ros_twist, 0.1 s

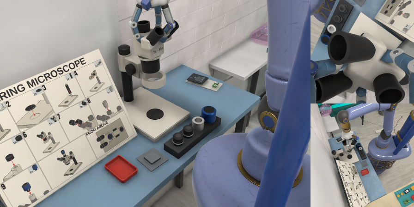R 434 112 324, -3 1 -100, 95 32 -3, 53, tips 0 -28 144, 34 17 146, -33 17 146. Base. Camera -267 510 678, 70 -40 -59, -50 -86 -2

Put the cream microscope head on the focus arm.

twist: {linear: {x: 0.021, y: -0.032, z: -0.079}, angular: {x: -0.03, y: -0.02, z: -0.07}}
gripper: {position: 0.038}
thumb: {thumb_x: 0.000, thumb_y: 0.000, thumb_z: 0.000}
index: {index_x: 0.000, index_y: 0.000, index_z: 0.000}
middle: {middle_x: 0.000, middle_y: 0.000, middle_z: 0.000}
cmd_vel: {linear: {x: 0.000, y: 0.000}, angular: {z: 0.00}}
